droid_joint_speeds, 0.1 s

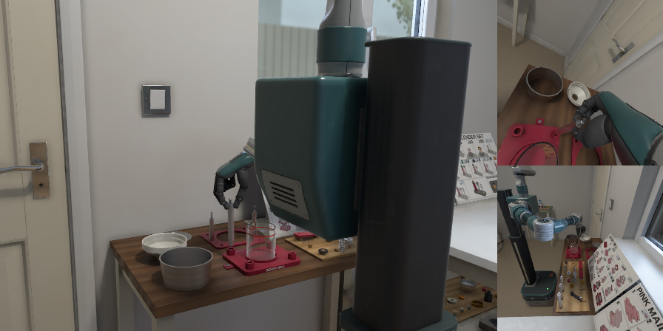R joints 84 50 -91 112 89 -49 -8, 491 -42 151, 0 0 -100, 38 92 0, 7, tips 15 35 124, 24 59 125, 6 56 125, -10 43 56, -22 42 51. Torso joints 674. Base. Camera -461 449 445, 86 -49 -18, -49 -87 2

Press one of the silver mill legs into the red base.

[-0.07, 0.08, -0.02, 0.07, -0.15, 0.13, -0.01, 1.00, 0.000, 0.000, 0.000, 0.000, 0.000, 0.000, 0.000, 0.000, 0.000, 0.000, 0.000, 0.000, 0.000, 0.000, 0.000, -0.001, 0.000, 0.000, 0.00]
